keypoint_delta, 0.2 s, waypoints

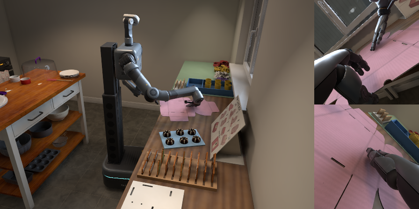R 305 903 1698, 1 100 0, 3 0 100, 30, tips 58 103 74, 33 143 96, 6 156 98, -22 146 96. L 53 862 1838, 41 91 -1, -91 41 -1, 56, tips 17 -10 124, 27 -83 125, 6 -83 125, -16 -83 121. Base. Camera 891, 1 44 90, 100 -2 0

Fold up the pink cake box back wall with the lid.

R500507502498498496498501487i500499501m500494505r500498501 L501500500496502500504499500t500500500i500500500m500500500r500500500 B500500500
